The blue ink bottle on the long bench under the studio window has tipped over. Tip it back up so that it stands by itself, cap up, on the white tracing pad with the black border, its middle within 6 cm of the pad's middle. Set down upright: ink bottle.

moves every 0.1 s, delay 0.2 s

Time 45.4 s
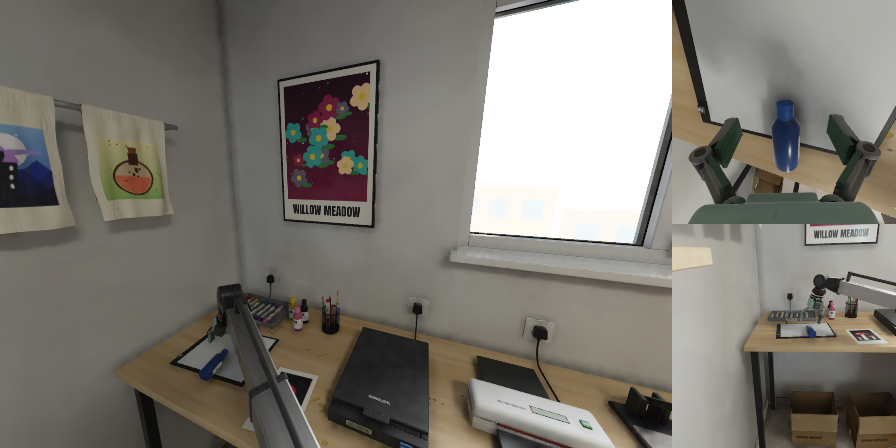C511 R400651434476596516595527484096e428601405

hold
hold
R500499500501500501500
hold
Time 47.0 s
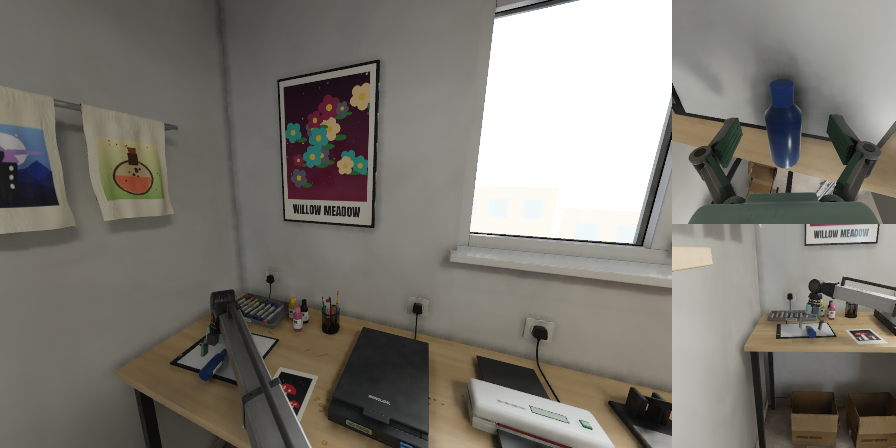C511 R397659426483599498597516483095e421607407

R500501500500500500460
R500500500500500500460
R500500500500500500490
R500500500500500500490
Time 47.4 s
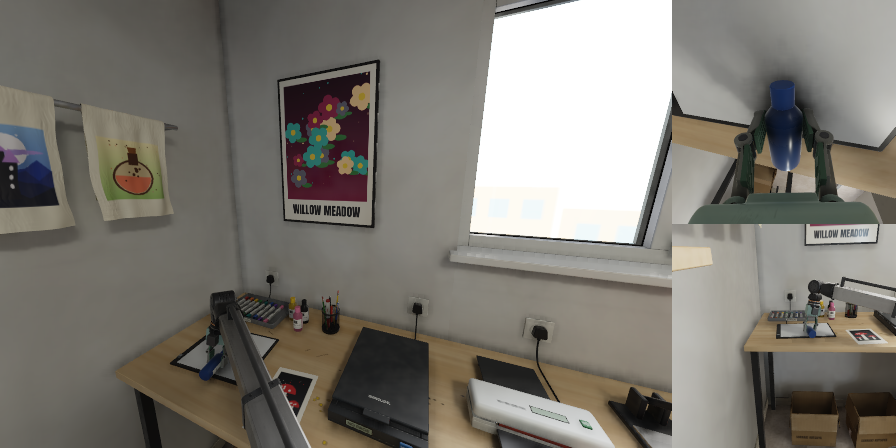C511 R397660426483599497597516483040e421608408

R500500500500500500490
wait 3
R500493501504499499500
R500485503509499498500
R500476504515498498500
R500473506520498497500
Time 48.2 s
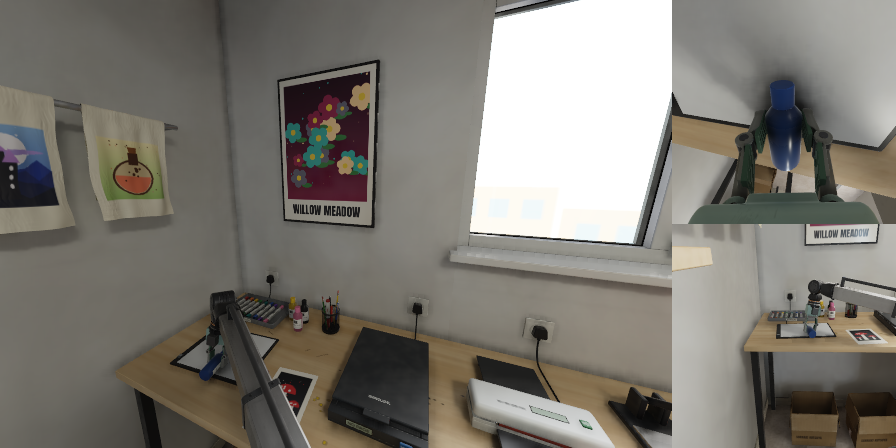C511 R397660426484599498597516483039e421608407

R500473508523498497500
R500476509525498496500
R500480510525497497500
R500482510525497497500
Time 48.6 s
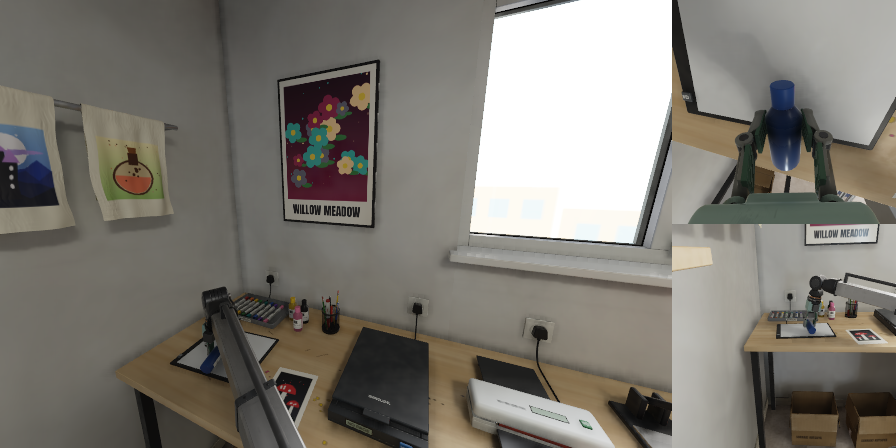C511 R397652428487598517598516488039e420601399

R500485511524497497500
R501487512525497497500
R500490512525497497500
R500492513525497497500
